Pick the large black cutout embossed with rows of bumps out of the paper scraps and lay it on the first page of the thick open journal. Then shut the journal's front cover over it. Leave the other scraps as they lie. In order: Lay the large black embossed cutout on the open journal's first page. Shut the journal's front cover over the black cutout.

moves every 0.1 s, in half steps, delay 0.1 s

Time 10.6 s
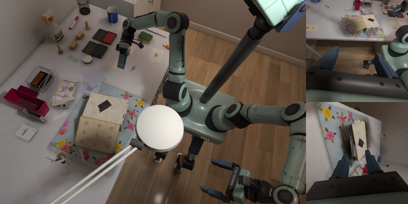C561 R476729426482554418488416447044e542659441 L561683278430560539551504586094e640648320

L338610541506510506500
L330624561506512506500
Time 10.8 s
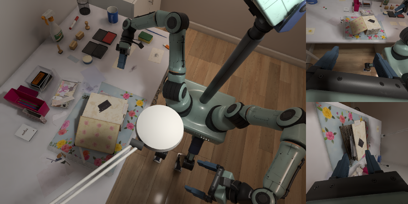C561 R476729426482554418488416447044e542659441 L549691279431559542554504584094e635650314

L329636584507512504500
L334642607507510504500e398558445
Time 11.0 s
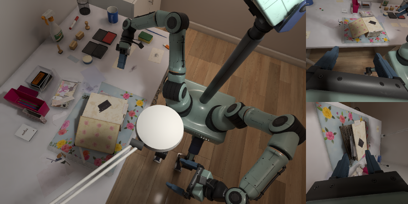C561 R476729426482554418488416447044e542659441 L534701284431556546557503582094e627654309

L347644626508510502500e397564453
L366640640506508500500e398568464
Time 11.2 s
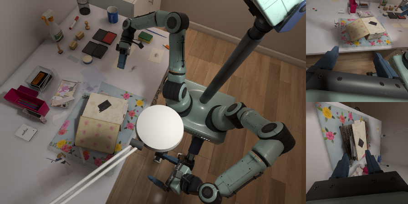C561 R476729426482554418488416447044e542659441 L516717295433554550561501579094e613662301

L388634647505508497500e398566476
L411624648506506495500e406564487
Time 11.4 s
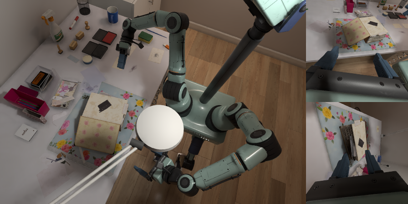C561 R476729426482554418488416447044e542659441 L506726304434553553563500578094e608665300

L433612640504506495500e414560494
L451596623504504495500e427554498
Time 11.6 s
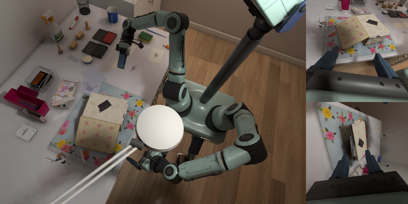C561 R476729426482554418488416447044e542659441 L498738318436553556565498576094e600670298

L467576605501504496500e441544502
L479556579501504496500e457534503
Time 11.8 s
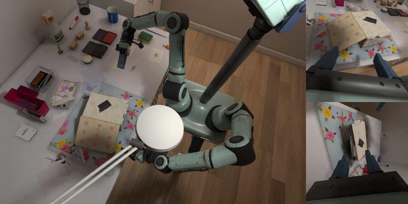C561 R476729426482554418488416447044e542659441 L493747329438554557566496575094e593676298

L490536551
L497518524
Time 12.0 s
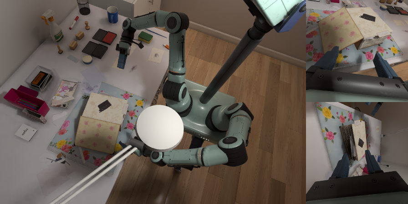C561 R476729426482554418488416447044e542659441 L491752337439554558567495574094e588679299

hold
hold
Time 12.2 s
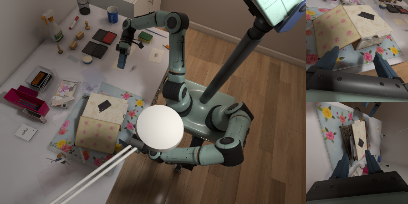C561 R476729426482554418488416447044e542659441 L490755340440554559567494574094e587680299

hold
L497520501500500500466
L494542505
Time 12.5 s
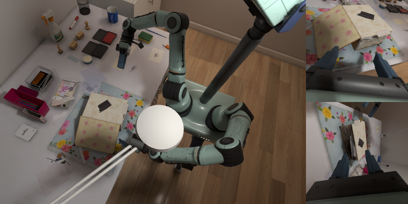C561 R476729426482554418488416447044e542659441 L490755340440554559567494574094e587681298

L490562512
L484566518500498500500
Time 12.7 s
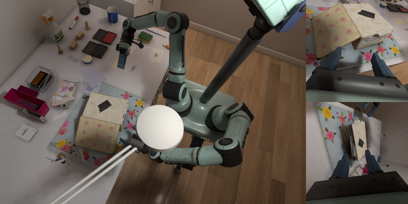C561 R476729426482554418488416447044e542659441 L490758340440554559567494574065e586683298

L475558526
L469544532
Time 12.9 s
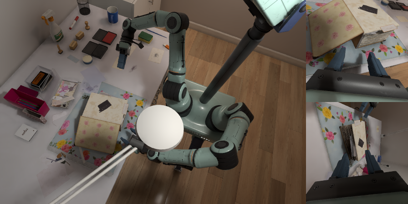C561 R476729426482554418488416447044e542659441 L488765342440554558567494574060e582690297

L466528533
L470514528
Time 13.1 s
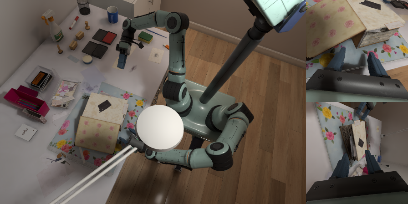C561 R476729426482554418488416447044e542659441 L486768344439554558566494575060e580691297

L477496512
L486476498501498498500
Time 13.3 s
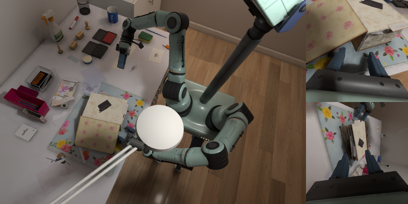C561 R476729426482554418488416447044e542659441 L482770348440554558566494574060e576693299

L493458487503498497500
L493442487503498497500
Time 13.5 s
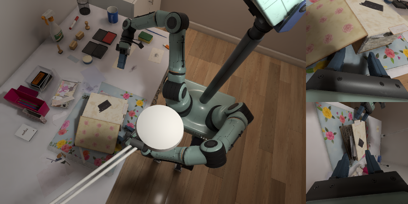C561 R476729426482554418488416447044e542659441 L482768347440555558566493575060e577691301

L495438494
L496436501503498499500
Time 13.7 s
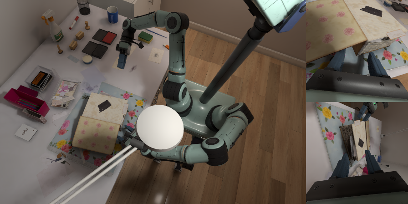C561 R476729426482554418488416447044e542659441 L481763346440555558565492575060e577687302

L498438506503498497500
L499438508503496497500
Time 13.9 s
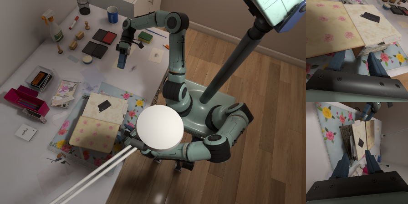C561 R476729426482554418488416447044e542659441 L481758346440555558565491575060e578685303

L497434510503490497500
L494428511503484499500
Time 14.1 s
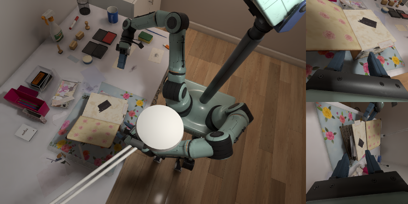C561 R476729426482554418488416447044e542659441 L481752347440555558564489576060e579678306

L495422517499478502500
L495422530494478505500
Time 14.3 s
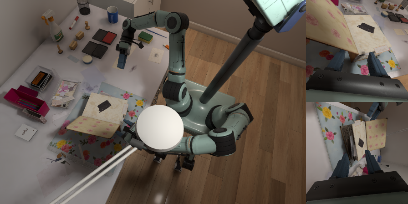C561 R476729426482554418488416447044e542659441 L480745348437555555560488579060e582673309

L494430546489484509500
L491444560484492512500
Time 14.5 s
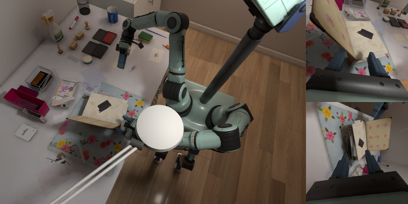C561 R476729426482554418488416447044e542659441 L480738350433555550554491584060e584668312

L485466569478504518500
L479482573472512521500
